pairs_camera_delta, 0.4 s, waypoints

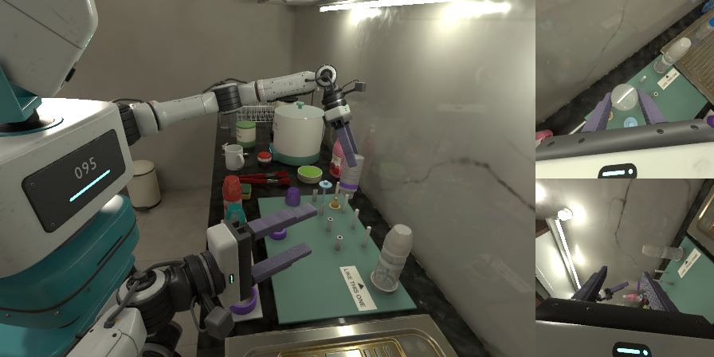R 65 92 466, 85 -25 47, -3 86 51, 78. L 262 -55 812, 36 93 12, -44 28 -85, 55. Base. Camera 589, 3 -86 -51

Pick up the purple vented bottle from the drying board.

R: position x=+0 y=+0 z=+0 | L: position x=-38 y=+30 z=-73 rotation rx=-19.1 ry=-16.1 rz=+1.3 grip=-2 | base forward=+0 left=+0 turn_left=+0.0
